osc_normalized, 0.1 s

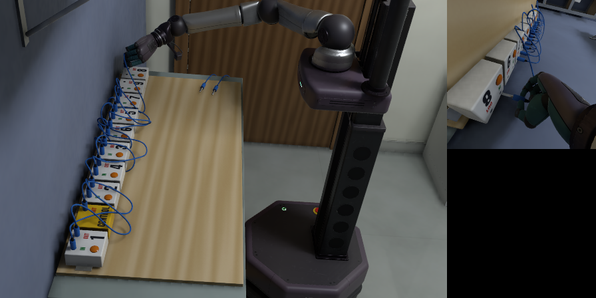R 761 -143 109, 89 2 -45, 1 100 6, 2, tips 17 34 106, 18 57 109, 7 45 63, -10 43 56, -22 42 51. Base. Camera 455 1613 1111, -4 -79 -61, -100 -1 7

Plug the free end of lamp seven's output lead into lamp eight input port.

[0.005, 0.001, -0.018, 0.000, 0.000, 0.000, 1.00, 0.000, 0.000, 0.000, 0.000, 0.000, 0.000, 0.000, 0.000, 0.000, 0.000, 0.000, 0.000, 0.000, 0.000, 0.000, 0.000, 0.000, 0.000]
